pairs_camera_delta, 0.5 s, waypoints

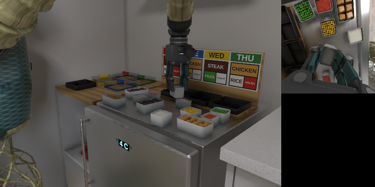R 135 -32 845, 1 96 28, -97 8 -23, 40. Base. Camera 315, -1 -96 -27

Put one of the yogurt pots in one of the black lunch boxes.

position x=+69 y=-10 z=+39 rotation rx=+0.1 ry=+31.6 rz=+9.1 grip=-1
